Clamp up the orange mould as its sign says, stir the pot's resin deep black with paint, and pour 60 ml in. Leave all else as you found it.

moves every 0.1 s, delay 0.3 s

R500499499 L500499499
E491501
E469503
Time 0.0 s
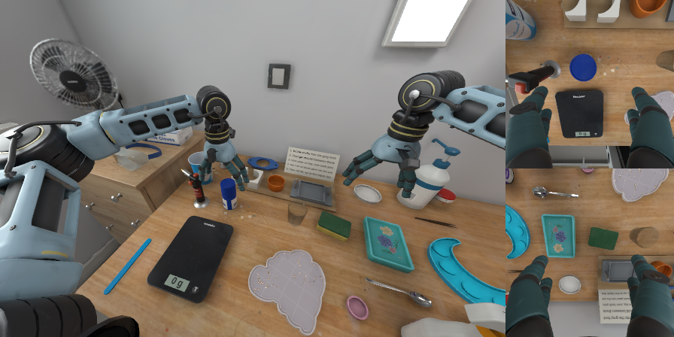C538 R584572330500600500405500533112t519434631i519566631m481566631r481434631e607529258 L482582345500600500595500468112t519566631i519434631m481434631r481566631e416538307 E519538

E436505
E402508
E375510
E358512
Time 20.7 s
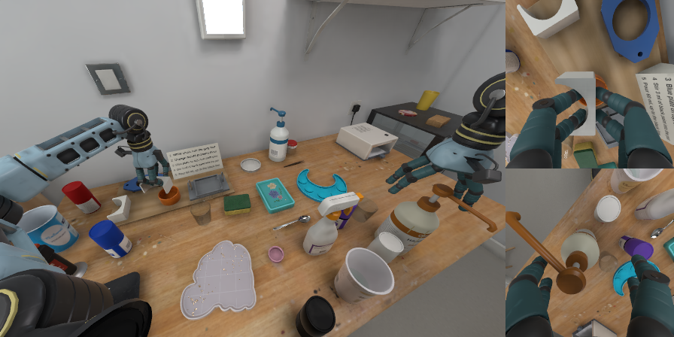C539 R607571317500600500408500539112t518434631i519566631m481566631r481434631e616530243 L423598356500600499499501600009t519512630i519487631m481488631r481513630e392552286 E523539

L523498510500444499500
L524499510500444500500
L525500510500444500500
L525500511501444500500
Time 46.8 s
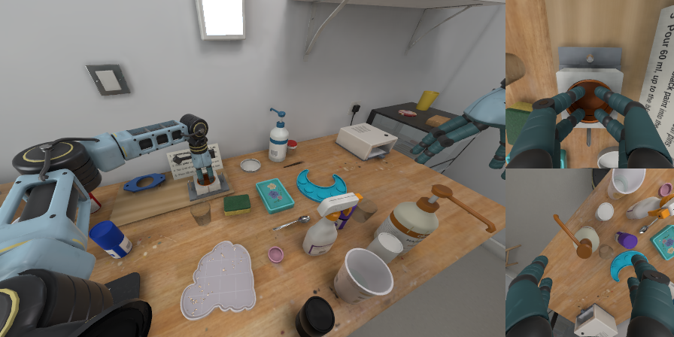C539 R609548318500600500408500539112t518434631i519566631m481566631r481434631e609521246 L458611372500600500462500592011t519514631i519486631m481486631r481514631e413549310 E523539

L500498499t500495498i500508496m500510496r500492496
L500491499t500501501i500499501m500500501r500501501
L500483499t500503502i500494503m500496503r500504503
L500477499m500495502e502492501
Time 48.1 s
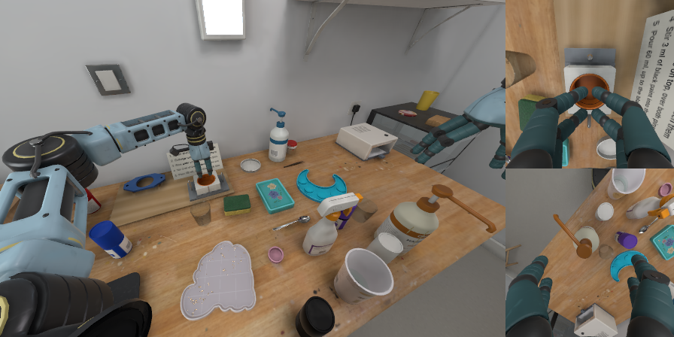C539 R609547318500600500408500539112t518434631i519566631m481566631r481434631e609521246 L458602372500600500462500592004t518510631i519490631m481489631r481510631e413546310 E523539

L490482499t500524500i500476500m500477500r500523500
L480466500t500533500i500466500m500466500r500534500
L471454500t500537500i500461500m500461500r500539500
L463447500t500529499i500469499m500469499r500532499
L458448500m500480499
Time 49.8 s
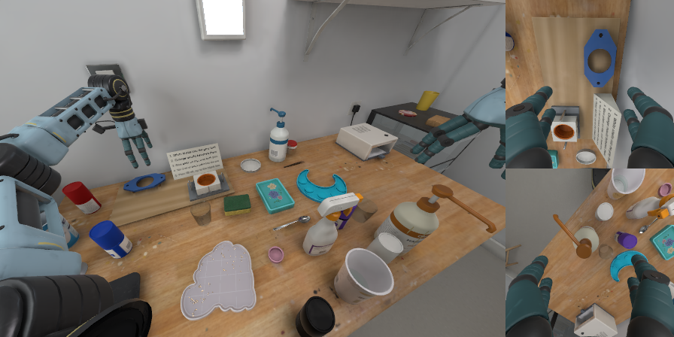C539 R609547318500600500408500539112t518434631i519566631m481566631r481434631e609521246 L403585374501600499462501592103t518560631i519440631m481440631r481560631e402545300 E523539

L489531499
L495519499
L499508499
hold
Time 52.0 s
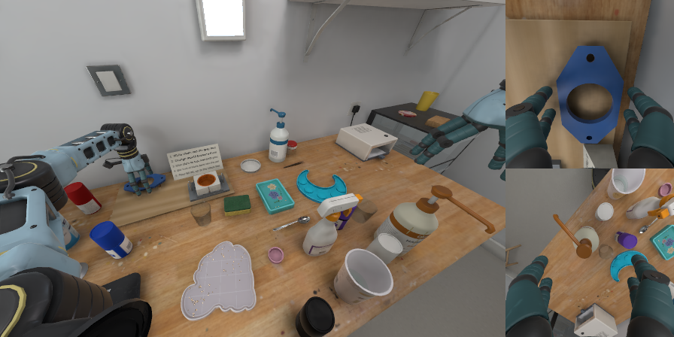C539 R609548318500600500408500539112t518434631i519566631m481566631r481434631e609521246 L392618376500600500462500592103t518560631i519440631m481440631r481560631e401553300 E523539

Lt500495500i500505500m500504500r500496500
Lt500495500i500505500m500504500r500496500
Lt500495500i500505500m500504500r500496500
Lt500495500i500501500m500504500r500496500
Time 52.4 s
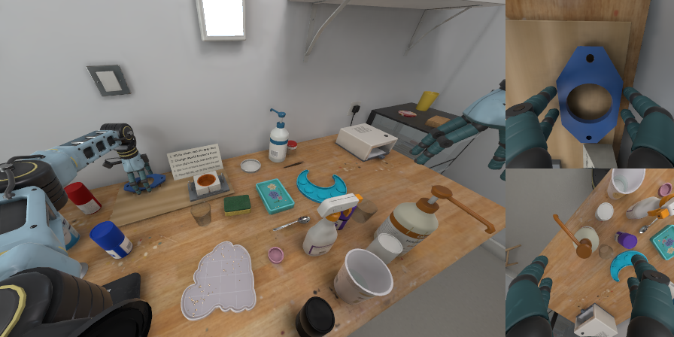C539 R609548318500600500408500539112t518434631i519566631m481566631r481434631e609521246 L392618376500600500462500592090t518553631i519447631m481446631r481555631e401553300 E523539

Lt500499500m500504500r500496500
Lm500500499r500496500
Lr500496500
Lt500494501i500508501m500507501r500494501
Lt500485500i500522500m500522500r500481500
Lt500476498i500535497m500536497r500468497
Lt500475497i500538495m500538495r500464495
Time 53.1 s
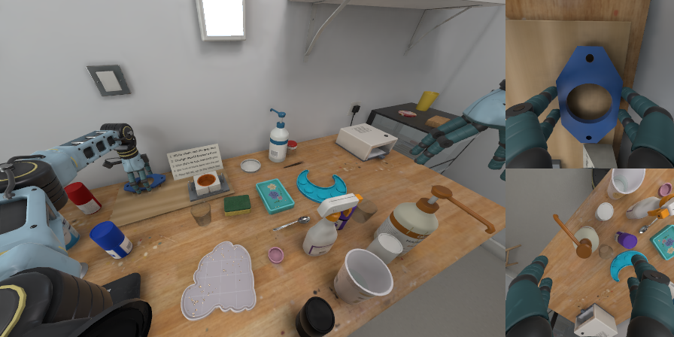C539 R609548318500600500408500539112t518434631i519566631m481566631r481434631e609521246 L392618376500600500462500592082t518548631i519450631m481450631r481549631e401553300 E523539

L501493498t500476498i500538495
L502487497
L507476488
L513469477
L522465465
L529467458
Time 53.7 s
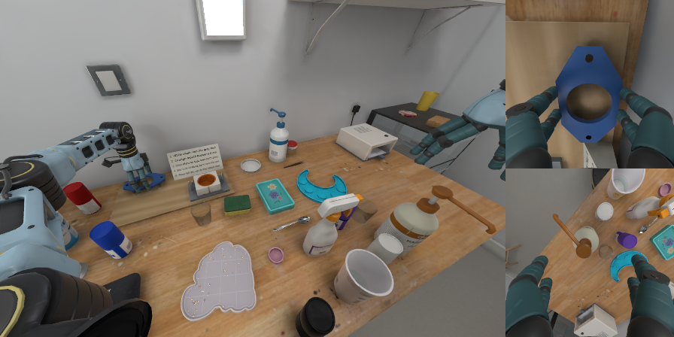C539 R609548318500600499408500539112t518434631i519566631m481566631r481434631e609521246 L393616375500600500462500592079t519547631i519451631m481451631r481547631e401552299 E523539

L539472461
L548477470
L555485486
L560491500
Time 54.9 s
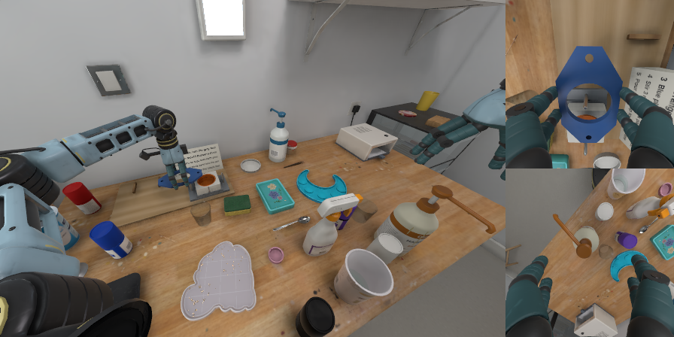C539 R609548318500600500408500539112t518434631i519566631m481566631r481434631e609521246 L440601366500600500462500592079t519547631i519451631m481451631r481547631e400549298 E523539

L524504507
L514502504
L507500501
hold
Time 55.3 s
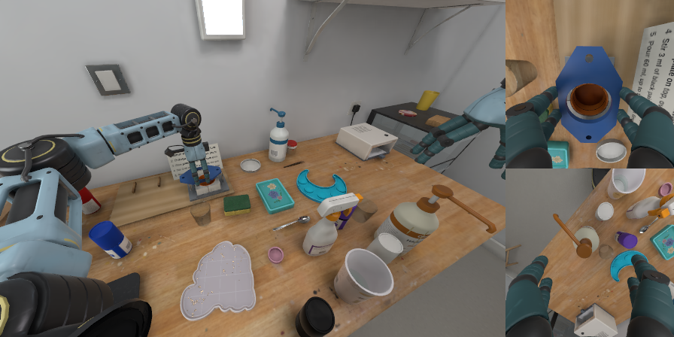C539 R609548317500600500408500539112t518434631i519566631m481566631r481434631e609521246 L455602371500600500462500592079t519547631i519451631m481451631r481547631e410546308 E523539

hold
hold
L500498499
L499499499
L499500499
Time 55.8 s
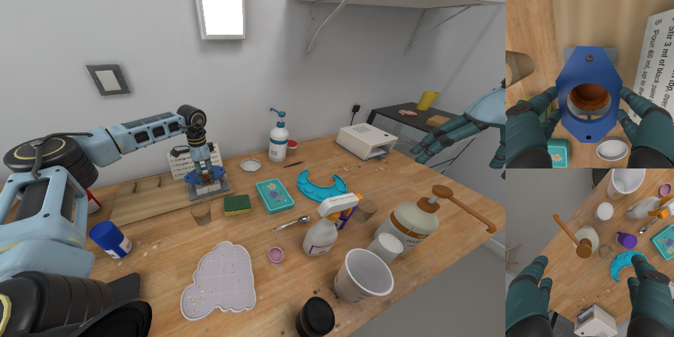C539 R609548317500600500408500539112t518434631i519566631m481566631r481434631e609521246 L458603372500600500462500592079t519547631i519451631m481451631r481547631e413546309 E523539

hold
L500501499
L500502499
L501503499
L501503498
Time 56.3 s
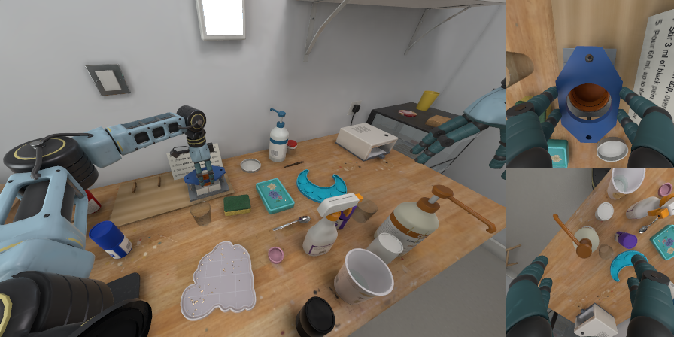C539 R609548317500600500408500539112t518434631i519566631m481566631r481434631e609521246 L458604372500600500462500592079t519547631i519451631m481451631r481547631e413546309 E523539

L501503498
L500504498
L500505499
L500505499
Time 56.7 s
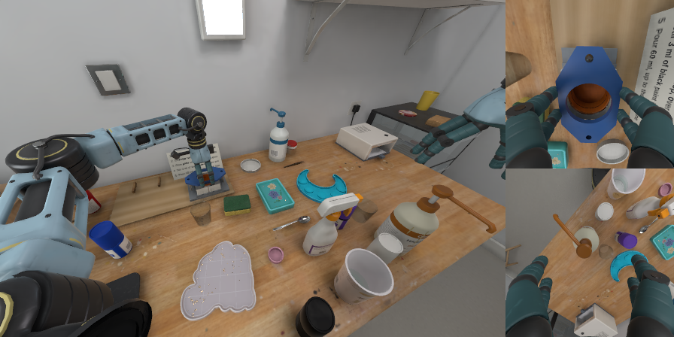C539 R609548317500600500408500539112t518434631i519566631m481566631r481434631e609521246 L458606372500600500462500592079t519547631i519451631m481451631r481547631e413547310 E523539

L500504499
L500503498
hold
L500500498
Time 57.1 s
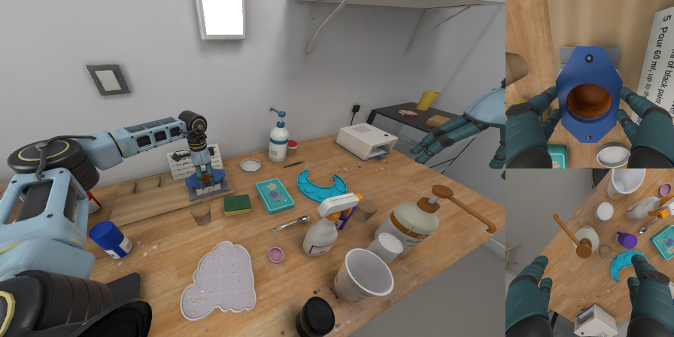C539 R609548317500600500408500539112t518434631i519566631m481566631r481434631e609521246 L458608372500600500462500592079t519547631i519451631m481451631r481547631e413548310 E523539

hold
hold
hold
L501499499t500488500i500519500m500520500r500482500
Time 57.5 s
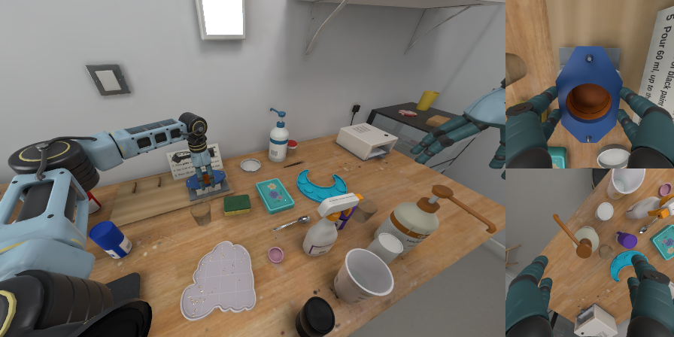C539 R609548317500600500408500539112t518434631i519566631m481566631r481434631e609521246 L458609372500600500462500592079t519547631i519451631m481451631r481547631e413548310 E523539

Lt500501500i500501500m500501500r500501500
Lt500502500i500498500m500498500r500502500
Lt500504500i500496500m500496500r500504500
L500499499t500511500i500490500m500490500r500510500
Lt500511500i500490500m500490500r500510500
Lt500507500i500495500m500495500r500507500
Lt500501500
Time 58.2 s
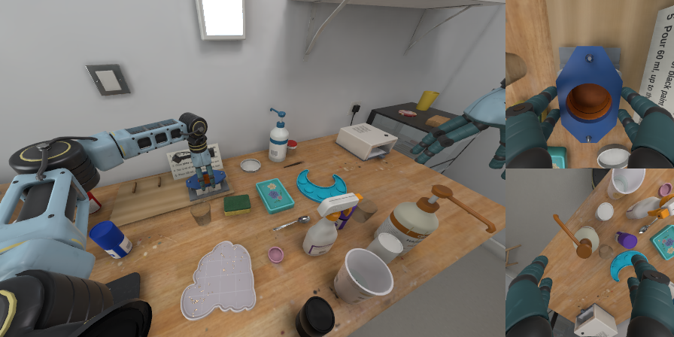C539 R609548318500600500408500539112t518434631i519566631m481566631r481434631e609521246 L458609372500600500462500592086t519550631i519448631m481448631r481550631e413548310 E523539

L500495499i500502500m500502500
L500487499
L500480499
L500476499
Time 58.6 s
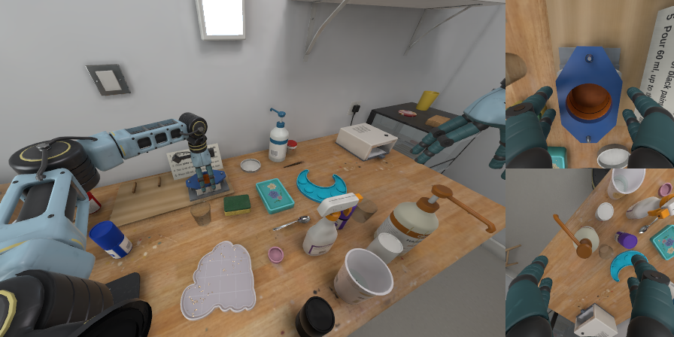C539 R609548318500600500408500539112t518434631i519566631m481566631r481434631e609521246 L458609372500600500462500592102t518559631i519441631m481441631r481559631e413548310 E523539

L500479498
hold
L501494499
hold
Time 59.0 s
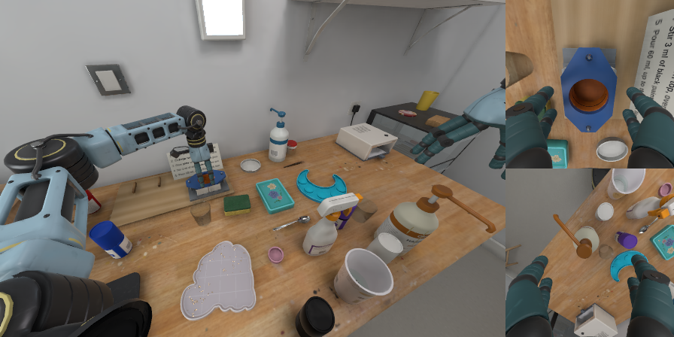C539 R609548318500600500408500539112t518434631i519566631m481566631r481434631e609521246 L458603372500600500462500592100t518559631i519442631m481442631r481559631e413547310 E523539

hold
hold
R500498498 L500497498e502495501
R500492498e499494502 L500492498e502490501
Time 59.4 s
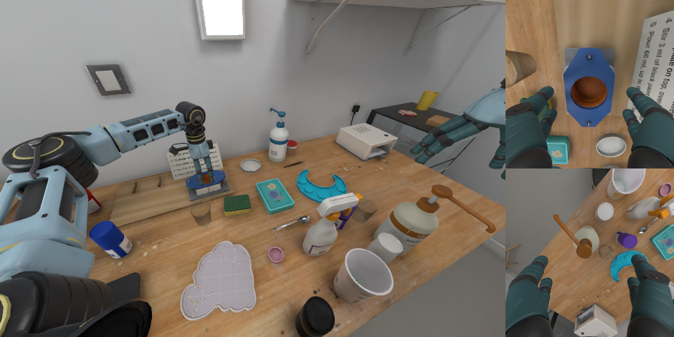C539 R609548318500600500408500539112t518434631i519566631m481566631r481434631e609521246 L458601372500600500462500592100t518559631i519442631m481442631r481559631e413546310 E523539

R500484498e499486502 L500484499e502483501
R500475499e498479503 L500475499e502478501
R500469499e496473504 L500468499e502473501
R500469499e497473503 L500469499e502473501
R500471498e498473502 L500470499e502472501
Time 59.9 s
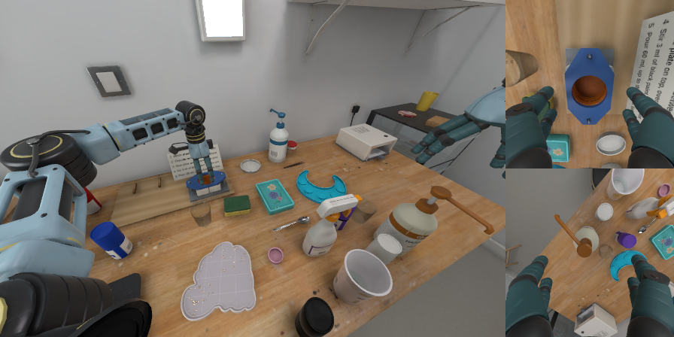C539 R609547317500600500408500539112t518434631i519566631m481566631r481434631e608521246 L458600372500600500462500592100t518559631i519442631m481442631r481559631e413545309 E523539

R500473498e498474502 L500472499e502473501
R500474498e498475502 L500474499e502475501
R500476498e499477502 L500476498e502476501
R500477498e500477502 L500477498e502477501
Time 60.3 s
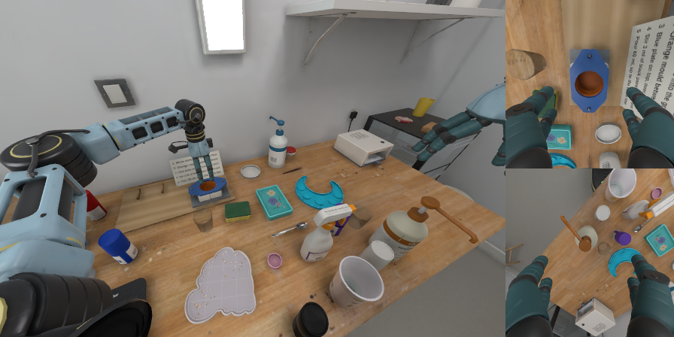C539 R609546318500600500408500539112t518434631i519566631m481566631r481434631e608521247 L458599372500600500462500592100t518559631i519442631m481442631r481559631e413545310 E523539

R501477499e500477502 L500476499e502476501
R501480499e502477501 L500479499e502476502
R500487498e502484500 L500486499e502482502
hold
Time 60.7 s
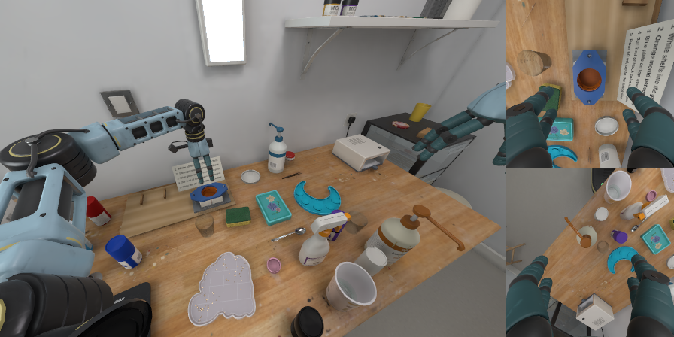C539 R609546317500600500408500539112t518434631i519566631m481566631r481434631e608520247 L458599372500600500462500592100t518559631i519442631m481442631r481559631e413545309 E523539

hold
R500499499
hold
hold
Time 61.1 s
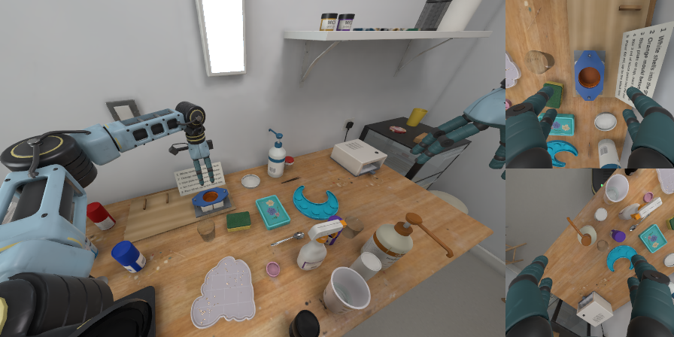C539 R609548317500600500408500539112t518434631i519566631m481566631r481434631e609521246 L458601372500600500462500592100t518559631i519442631m481442631r481559631e413545310 E523539

hold
B496497500
B487489500
B476478500
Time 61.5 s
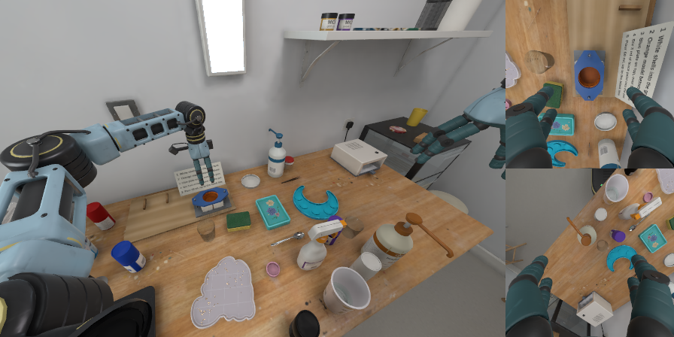C539 R609548317500600500408500539112t518434631i519566631m481566631r481434631e609521246 L458601372500600500462500592100t518559631i519442631m481442631r481559631e413545309 E523539

B467469500
B460463500
B456460500
B455459500
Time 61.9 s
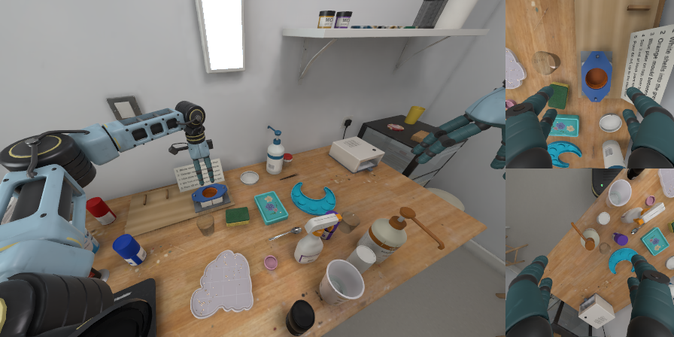C539 R609547317500600499408501539112t518434631i519566631m481566631r481434631e609521246 L458601371500600499462501592100t518559631i519442631m481442631r481559631e413545309 E523539

B459463500
L500501501500501500500 B466469500
B476478500
B486487500
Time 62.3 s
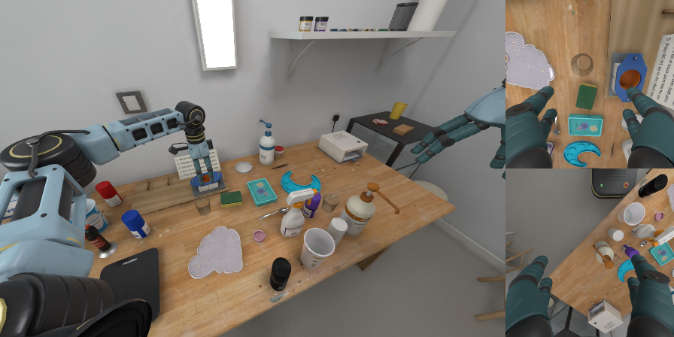C539 R609547318500600500408500539112t518434631i519566631m481566631r481434631e608521250 L458600372500600500462500592100t518559631i519442631m481442631r481559631e411545313 E523539

L498502502
hold
hold
hold
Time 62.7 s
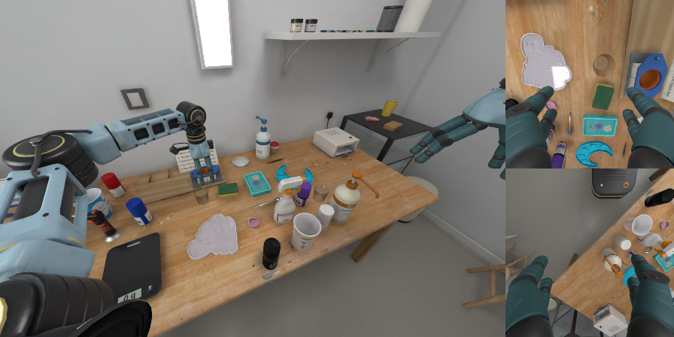C539 R609548318500600500408500539112t518434631i519566631m481566631r481434631e608522249 L458600373500600500462500593100t518559631i519442631m481442631r481559631e412545312 E523539

hold
hold
hold
hold
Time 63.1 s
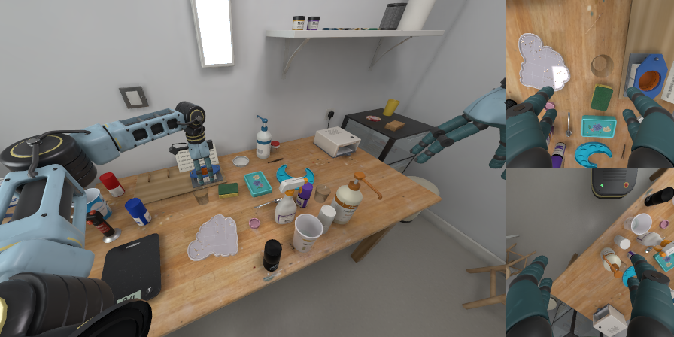C539 R609548317500600499408500539112t518434631i519566631m481566631r481434631e609521246 L458601372500600500462500593100t518559631i519442631m481442631r481559631e413545309 E523539

hold
hold
hold
L506499492500501500500t500493500i500506500m500506500r500495499
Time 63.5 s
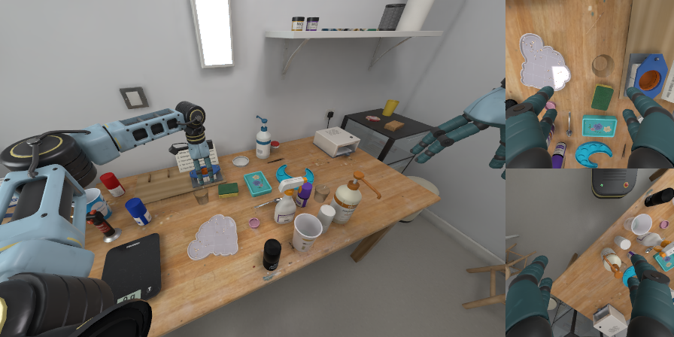C539 R609548318500600500408500539112t518434631i519566631m481566631r481434631e609521246 L458601372500600500462500593100t518559631i519442631m481442631r481559631e413545309 E523539

L514500485500503500500t500487500i500512500m500512500r500489499
L526501474500506500500t500487500i500512500m500512500r500489500
L535502464500509500500t500487500i500512500m500512500r500488500
L542503457500510500500t500494500i500511500m500511500r500488500
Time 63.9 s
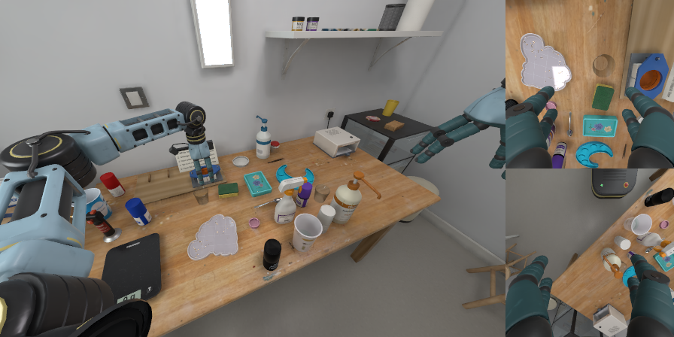C539 R609547318500600500408500539112t518434631i519566631m481566631r481434631e609521246 L459601371500600500463500593094t519555631i519445631m481445631r481556631e413545309 E523539

L544503454500511500500t500494500i500505500m500505500r500490500
L545502453499511500500t500496500i500505500m500505500r500495500
L545502453499511499500i500504500m500504500r500497500e515495509
L546503453499511499500t500490500i500515499m500516499r500487499
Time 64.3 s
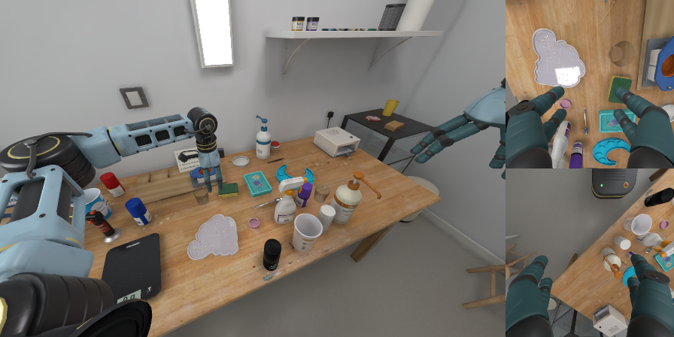C539 R609547318500600500408500539112t518434631i519566631m481566631r481434631e609521246 L471602359500600501472499596067t519542631i519458631m481458631r481543631e412545309 E523539

L545503453499511499500t500499500i500501500m500501500r500499500
L545503453499511500500t500501500r500501500
L545503453499511500500
L546503454500512500500
